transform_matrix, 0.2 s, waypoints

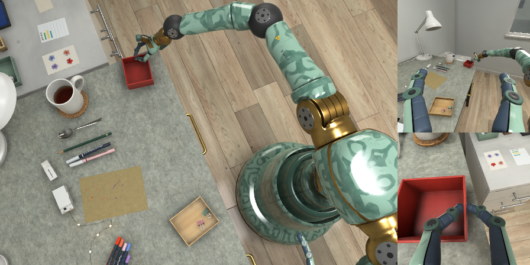R 423 -575 37, 75 -10 -66, -14 -99 -2, 1, tips 0 -5 96, 0 7 96. L 314 69 339, 31 -95 -7, -95 -31 0, 83, tips 0 50 96, 0 -49 97. Camera 431 -58 1047, -9 -21 -97, -92 39 0
right matrix: 0.651 -0.145 0.745 0.423 -0.108 -0.989 -0.098 -0.575 0.752 -0.017 -0.659 0.037; gripper: 0.001; thumb: 0.000 -0.005 0.096; index: 0.000 0.007 0.096
left matrix: 0.026 -0.951 0.309 0.314 -0.067 -0.310 -0.948 0.069 0.997 0.004 -0.072 0.339; gripper: 0.083; thumb: 0.000 0.050 0.096; index: 0.000 -0.049 0.097

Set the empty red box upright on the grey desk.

right matrix: 0.649 -0.139 0.748 0.422 -0.098 -0.990 -0.099 -0.575 0.755 -0.009 -0.656 0.039; gripper: 0.025; thumb: 0.000 -0.024 0.096; index: 0.000 0.024 0.096
left matrix: 0.025 -0.951 0.309 0.314 -0.066 -0.310 -0.948 0.069 0.997 0.003 -0.071 0.339
